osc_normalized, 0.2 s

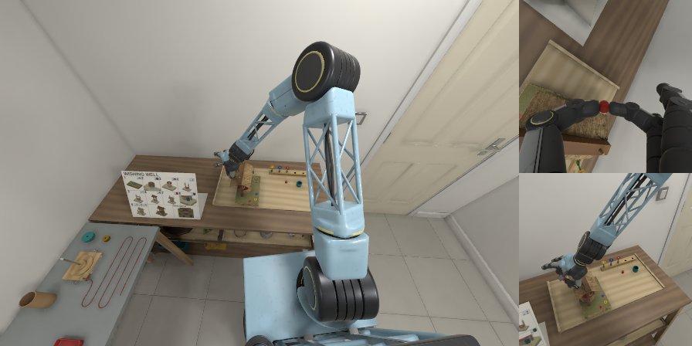R 719 321 236, 42 37 -83, 81 27 53, 11, tips 0 -20 157, 30 95 176, 0 14 159, -30 97 176. Camera 16 195 997, 64 -7 -76, -10 -99 0

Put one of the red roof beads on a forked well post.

[-0.065, -0.053, 0.033, -0.034, 0.064, 0.082, 0.99, 0.000, 0.000, 0.000, 0.000, 0.000, 0.000, 0.000, 0.000, 0.000, 0.000, 0.000, 0.000]
